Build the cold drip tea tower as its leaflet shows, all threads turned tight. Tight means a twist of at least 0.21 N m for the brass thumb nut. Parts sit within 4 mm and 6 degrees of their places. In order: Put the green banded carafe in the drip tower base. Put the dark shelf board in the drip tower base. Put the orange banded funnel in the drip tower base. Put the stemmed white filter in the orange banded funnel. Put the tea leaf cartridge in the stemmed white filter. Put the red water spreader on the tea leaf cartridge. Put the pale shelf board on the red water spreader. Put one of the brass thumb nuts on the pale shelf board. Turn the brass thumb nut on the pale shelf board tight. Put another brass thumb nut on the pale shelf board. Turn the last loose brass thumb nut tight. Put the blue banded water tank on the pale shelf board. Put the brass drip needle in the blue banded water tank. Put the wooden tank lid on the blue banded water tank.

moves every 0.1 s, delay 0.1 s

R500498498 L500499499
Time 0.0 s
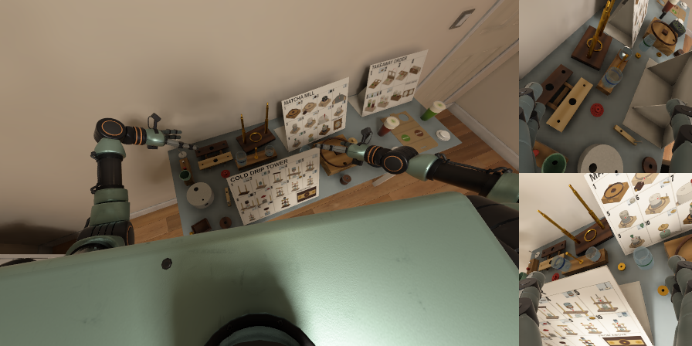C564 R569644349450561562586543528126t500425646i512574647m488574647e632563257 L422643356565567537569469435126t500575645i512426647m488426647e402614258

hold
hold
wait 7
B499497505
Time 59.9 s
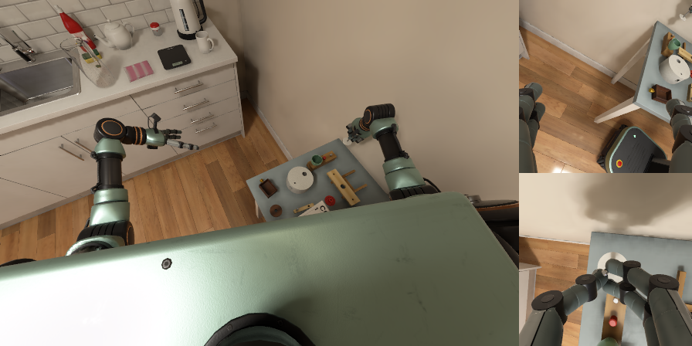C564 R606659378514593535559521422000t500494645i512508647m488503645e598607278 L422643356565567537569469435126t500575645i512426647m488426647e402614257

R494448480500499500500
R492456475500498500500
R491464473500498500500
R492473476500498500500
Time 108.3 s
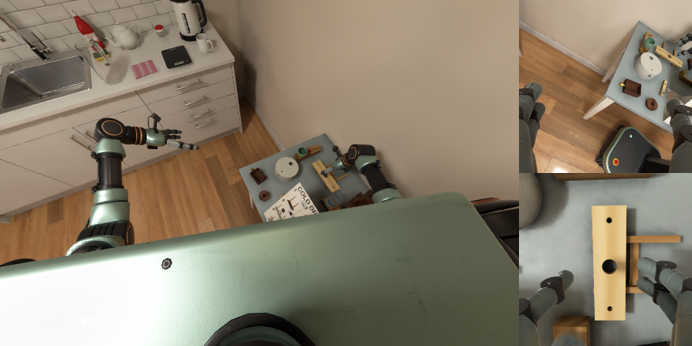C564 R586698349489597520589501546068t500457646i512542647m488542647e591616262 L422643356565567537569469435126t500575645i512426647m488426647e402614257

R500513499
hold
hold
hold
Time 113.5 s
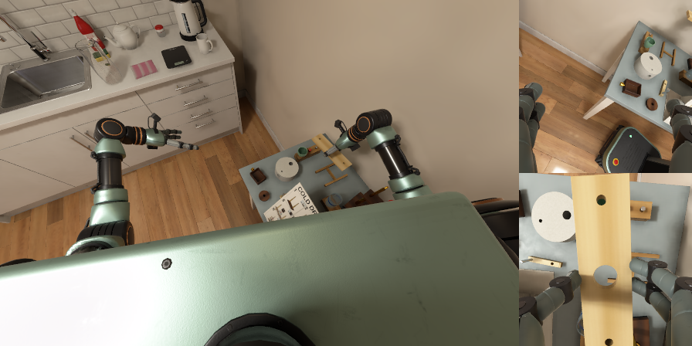C564 R575658353487597519584501555048t500467645i512532647m488532646e602609264 L422643356565567537569469435126t500575645i512426647m488426647e403614257

B466489499
B456486499
B448484499
B441481499
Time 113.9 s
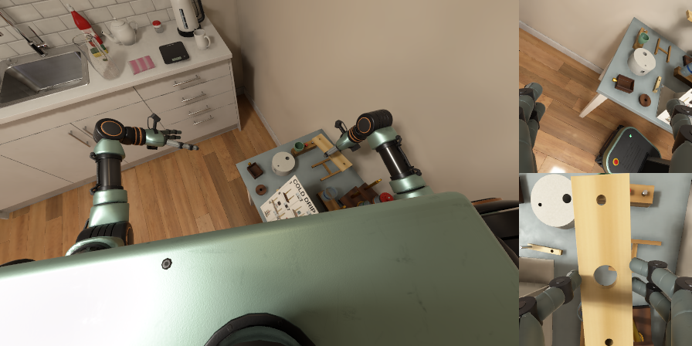C564 R575658351487597519584500555048t500467645i512532647m488532646e604609260 L422643355565567537569469434126t500575645i512426647m488426647e404614252

B438479498
B434478498
B434479499
B437480499
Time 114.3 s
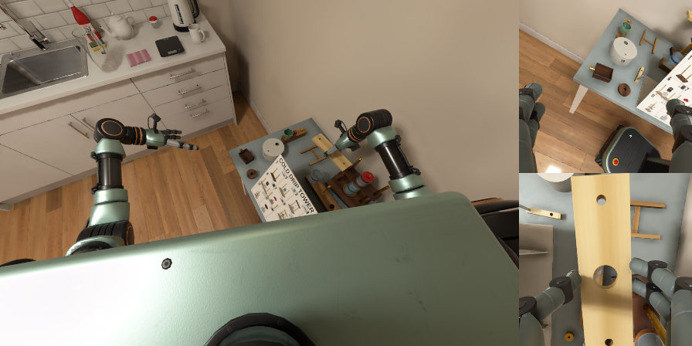C564 R575658352487597519584501555048t500467645i512532647m488532646e602609264 L422643356565567537569469435126t500575645i512426647m488426647e403614257

B440481499
B446483498
B456486499
B465488499
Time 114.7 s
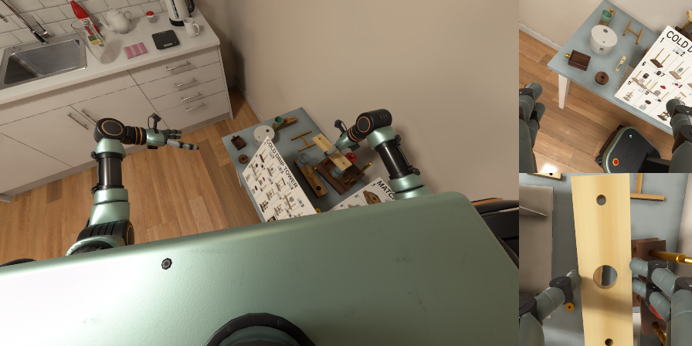C564 R575658354487597519584500555048t500467645i512532647m488532646e601610265 L421642357565567537569469434126t500575645i512426647m488426647e403614258

B476492500
B489496499
hold
hold
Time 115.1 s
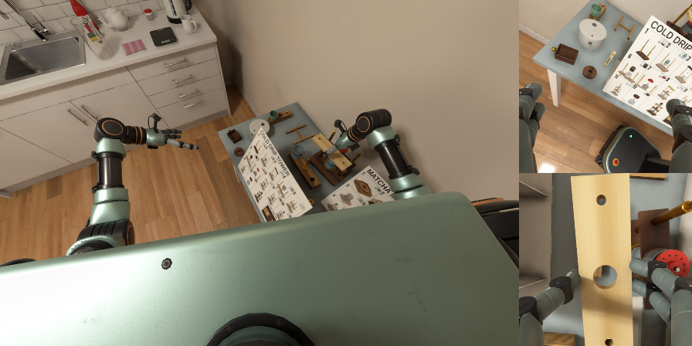C564 R574658354487597519584501555048t500467645i512532647m488532646e600610266 L421642357565567537569469435126t500575645i512426647m488426647e402614259

hold
hold
hold
hold
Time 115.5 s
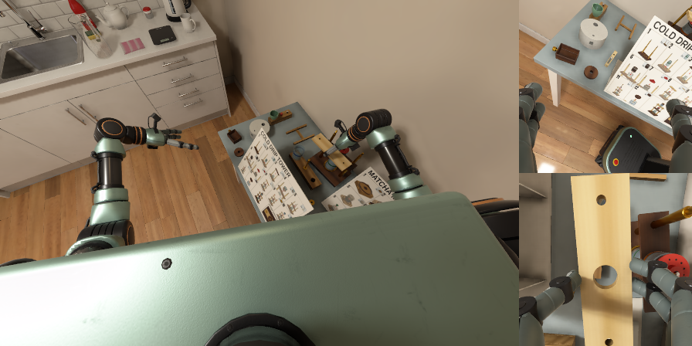C564 R575658352487597519584501555048t500467645i512532647m488532646e602609264 L422643356565567537569469435126t500575645i512426647m488426647e403614257

hold
hold
hold
R506494506500499500500
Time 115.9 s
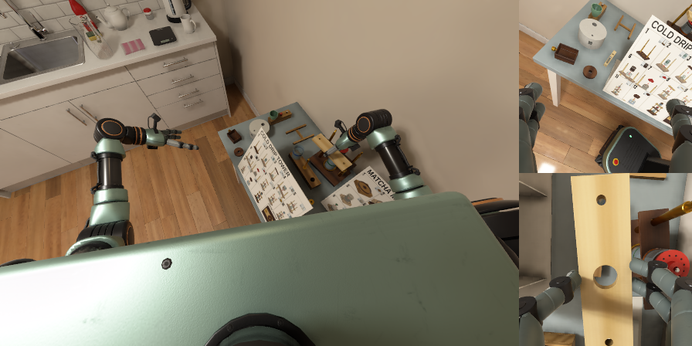C564 R575658353487597519584501555048t500467645i512532647m488532646e601609265 L422643356565567537569469435126t500575645i512426647m488426647e402614258

R514489511500497500500 L500499498
R520485515500496500500
R520486515500496499500
R518486515
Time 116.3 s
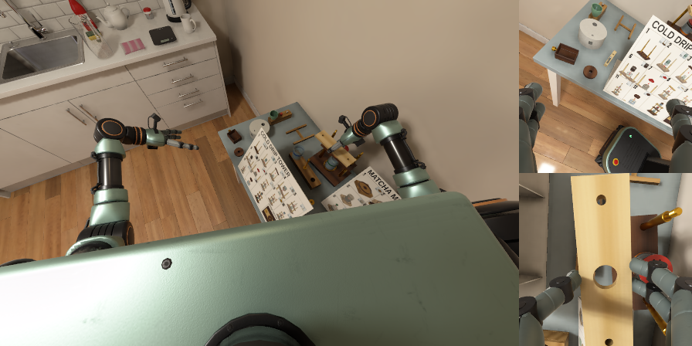C564 R579655357486597518582501558048t500467645i512532647m488532646e604607268 L422643356565567537569469435126t500575645i512426647m488426647e402614257

R513489512500498500500
R507493506
hold
hold
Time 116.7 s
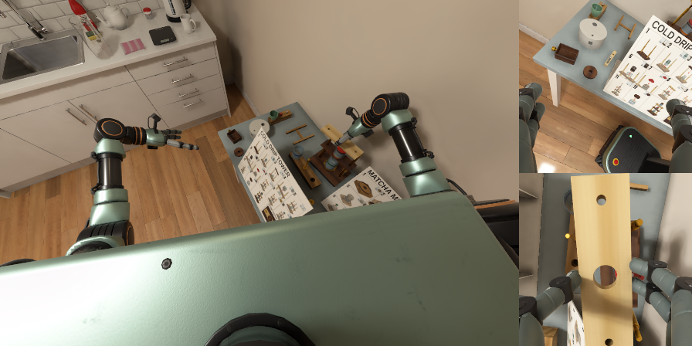C564 R585651362486597517580501560048t500467645i512532647m488532646e605604273 L422643356565567537569469435126t500575645i512426647m488426647e402614257

hold
hold
R508500500
R515502502
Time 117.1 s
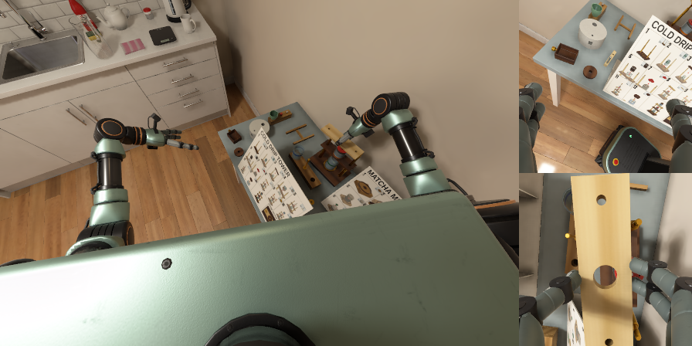C564 R585651362486597518580500560048t500467645i512532647m488532646e605604273 L422643356565567537569469435126t500575645i512426647m488426647e402614257

R520503503501501500500
R521503504
R518502502
R514501502500501499500
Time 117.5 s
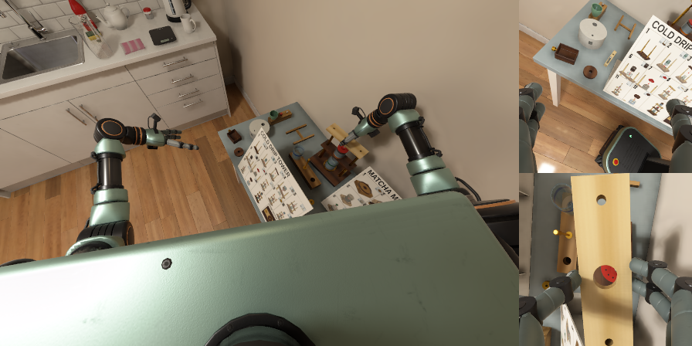C564 R593653364486597518580500560048t500467645i512532647m488532646e608600273 L422643356565567537569469435126t500575645i512426647m488426647e402614257

hold
hold
hold
R500499498
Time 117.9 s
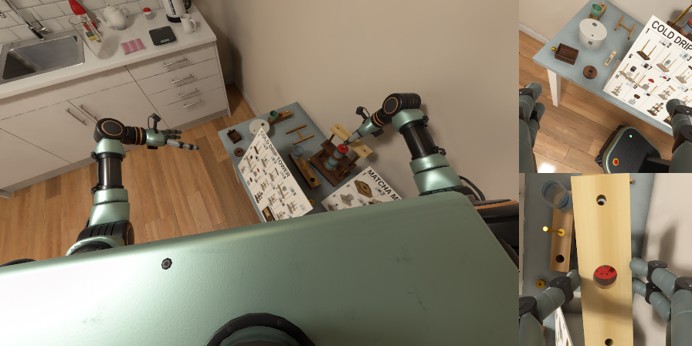C564 R596653364487597518581500559048t500467645i512532647m488532646e608600274 L422643356565567537569469435126t500575645i512426647m488426647e402614257

hold
hold
R499498498500499501500
R498499498
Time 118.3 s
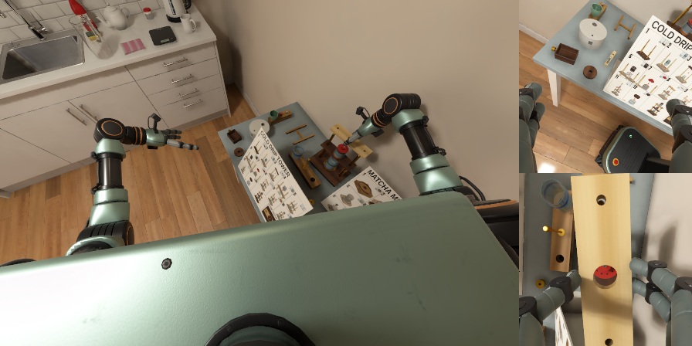C564 R596653364487597518581500559048t500467645i512532647m488532646e608600274 L422643356565567537569469435126t500575645i512426647m488426647e402614257

R499500498
R499501498
R500502499
R500502499
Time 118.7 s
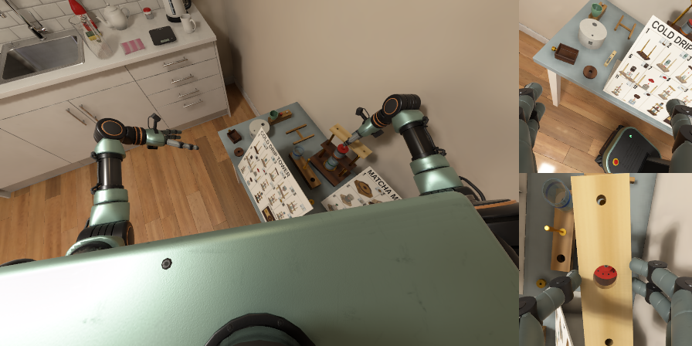C564 R596654364486597518580500560048t500467645i512532647m488532646e608600274 L422643356565567537569469435126t500575645i512426647m488426647e402614257

R500502499
R499502499
R499503498
R500503498
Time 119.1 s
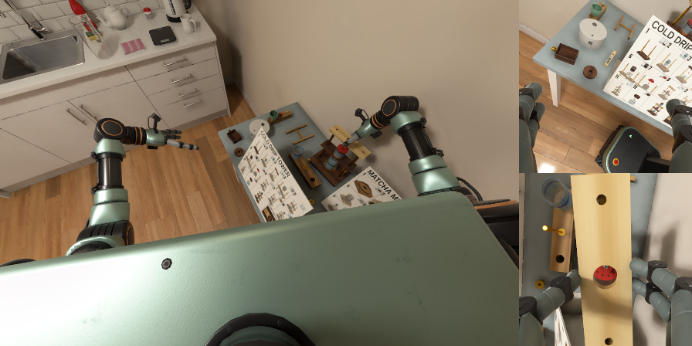C564 R596655364486597518580500560048t500467645i512532647m488532646e608601274 L422643356565567537569469435126t500575645i512426647m488426647e402614257

R500503498
R500502498
hold
hold
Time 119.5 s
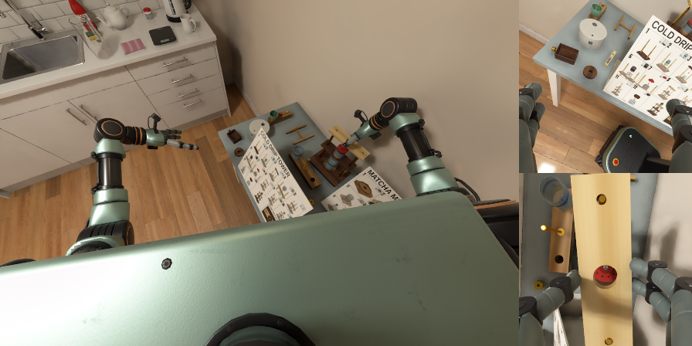C564 R596657364486597518580500560048t500467645i512532646m488532646e607601273 L422643356565567537569469435126t500575645i512426647m488426647e402614257

hold
R499500498
R499503499
R500505499
R500507499
R500505498500500500500
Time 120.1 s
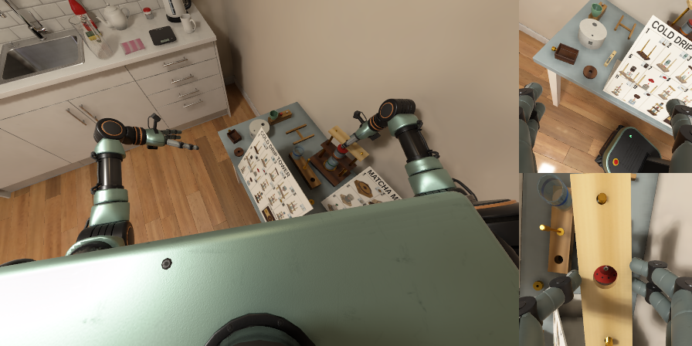C564 R596658364486597518580501559048t500467645i512532646m488532646e606602273 L422643356565567537569469435126t500575645i512426647m488426647e402614257

R499502498
hold
hold
R499502501
R498503503
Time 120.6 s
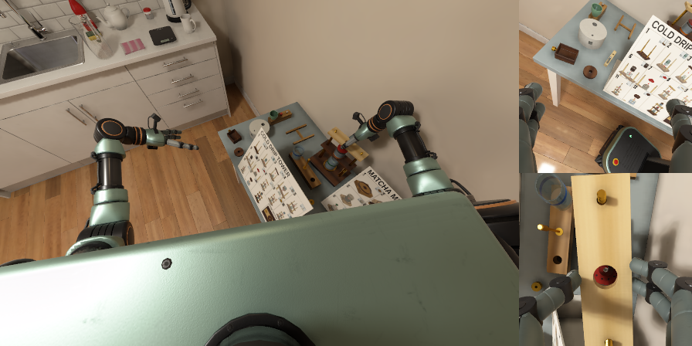C564 R596660364486597518580500559048t500467645i512532646m488532646e605603274 L422643356565567537569469435126t500575645i512426647m488426647e402614257

hold
hold
R498503502
hold
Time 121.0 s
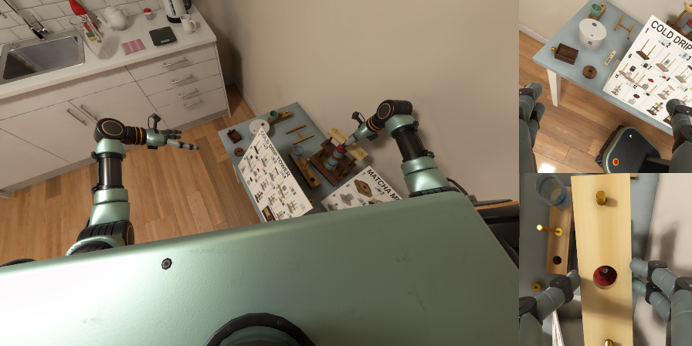C564 R596660365486597518580500559048t500467645i512532646m488532646e605603276 L422643356565567537569469435126t500575645i512426647m488426647e402614258

R498502501
R500502498
R502502495
R502502494
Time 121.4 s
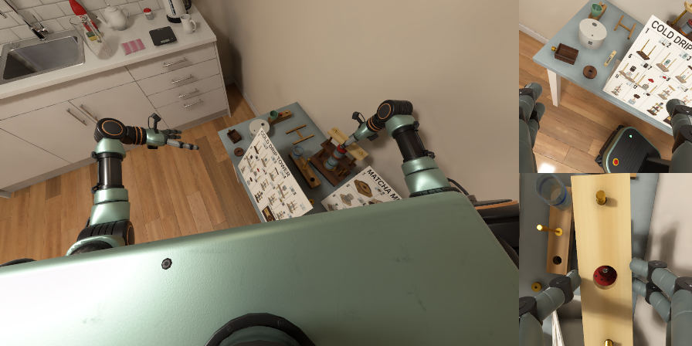C564 R596660365486597518580500559048t500467645i512532646m488532646e605603275 L422643356565567537569469435126t500575645i512426647m488426647e402614258

hold
hold
hold
R499503496
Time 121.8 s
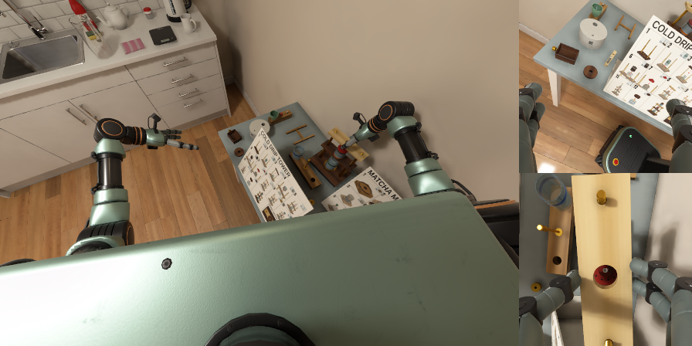C564 R596660364486597519580500559048t500467645i512532646m488532646e606602273 L422643356565567537569469435126t500575645i512426647m488426647e403614257

R498503496
R498503496
hold
hold
R503503500
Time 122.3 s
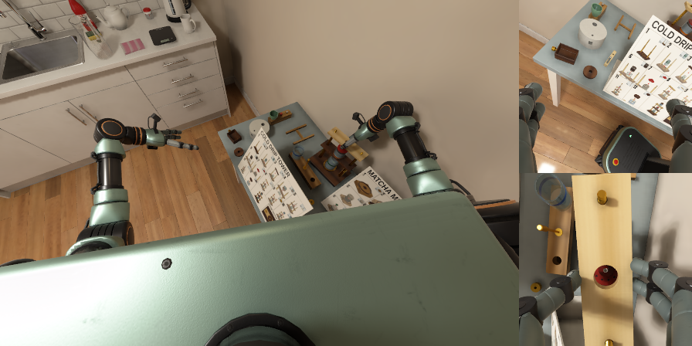C564 R596660364486597519580500559048t500468645i512533646m488533646e606603273 L422643356565567537569469435126t500575645i512426647m488426647e402614257

R506503504
R506503505
hold
R505503503i500481495m500481495
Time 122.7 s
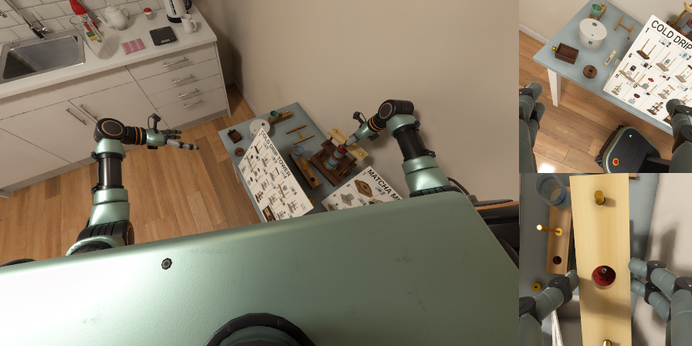C564 R597660366486597518580501559048t500466645i512531646m488531646e606603276 L422643356565567537569469435126t500575645i512426647m488426647e403614258

hold
R504503502
R499503497
R496503493
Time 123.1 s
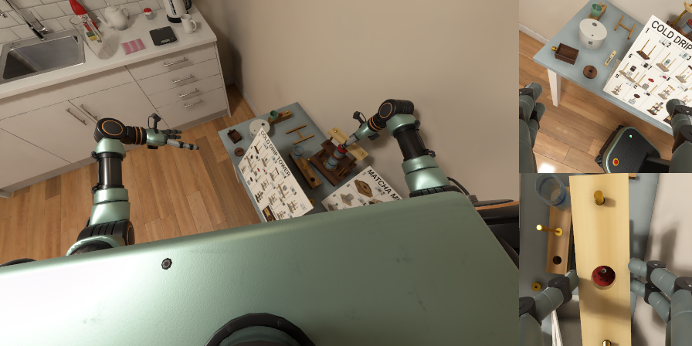C564 R597660365486597518580501559048t500466645i512531646m488531646e606603276 L422643356565567537569469435126t500575645i512426647m488426647e403614258

R496503493
hold
Ri500477495m500477495
hold
